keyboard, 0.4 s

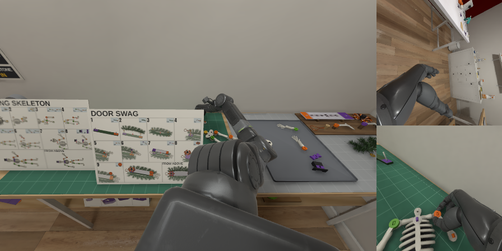R 52 539 662, -42 89 -18, -42 -1 91, 6, tips 15 31 124, 15 61 125, 7 44 63, -10 42 56, -22 41 51. L -594 454 -509, -93 6 35, 26 -57 78, 96, tips 15 12 123, 21 -106 124, 4 -106 125, -13 -107 122, -28 -104 102. Base. Head -69 41. Camera 556, 1 66 75, 100 -2 0

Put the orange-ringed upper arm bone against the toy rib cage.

R> z6 thumb -2 -21 6 index -3 19 6
